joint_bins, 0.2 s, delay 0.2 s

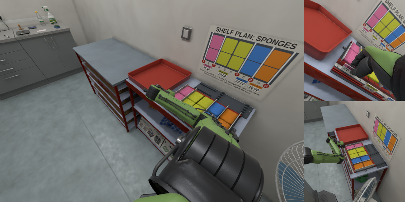R joints 3 48 100 -109 90, 386 -548 65, -7 -19 -98, -11 -97 20, 0, tips 15 39 124, 24 53 125, 6 52 125, -10 43 55. Torso joints 740. Base. Head -49 46. Camera 103 -61 641, 46 -52 -72, -75 -66 0

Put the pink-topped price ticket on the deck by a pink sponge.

126 127 127 131 131 0 128 128 128 128 128 128 128 128 128 128 128 128 128 128 128 128 128 128
